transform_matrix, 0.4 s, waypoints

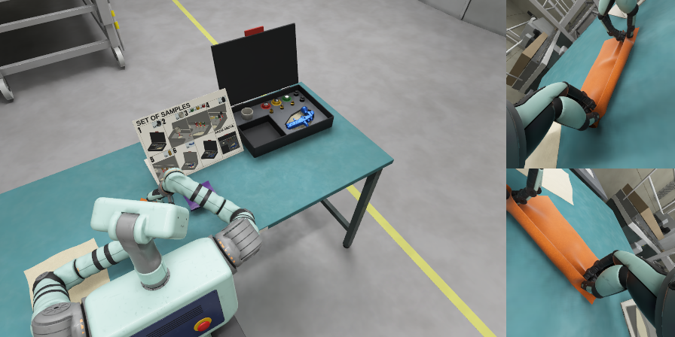R 518 -104 18, 0 1 -100, 64 77 1, 0, tips 13 36 103, 19 47 105, 4 49 104. L 386 25 18, 0 0 -100, -96 -28 0, 0, tips 13 -37 102, 18 -48 104, 4 -48 104. Base. Camera -386 -19 1180, 57 -34 -75, -51 -86 0
right matrix: -0.768 0.641 -0.001 0.518 0.641 0.768 0.007 -0.104 0.005 0.005 -1.000 0.018; gripper: 0.000; thumb: 0.013 0.036 0.103; index: 0.019 0.047 0.105; middle: 0.004 0.049 0.104
left matrix: 0.278 -0.961 0.002 0.386 -0.961 -0.278 0.000 0.025 0.001 -0.002 -1.000 0.018; gripper: 0.000; thumb: 0.013 -0.037 0.102; index: 0.018 -0.048 0.104; middle: 0.004 -0.048 0.104
base: 0.000 0.000 0.000

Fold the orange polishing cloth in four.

right matrix: -0.767 0.641 0.001 0.524 0.641 0.767 0.006 -0.098 0.004 0.006 -1.000 0.016; gripper: 0.013; thumb: 0.013 0.027 0.104; index: 0.018 0.052 0.105; middle: 0.004 0.052 0.105
left matrix: 0.277 -0.961 0.003 0.392 -0.961 -0.277 0.001 0.032 0.000 -0.003 -1.000 0.015; gripper: 0.014; thumb: 0.013 -0.026 0.104; index: 0.017 -0.053 0.106; middle: 0.003 -0.053 0.105
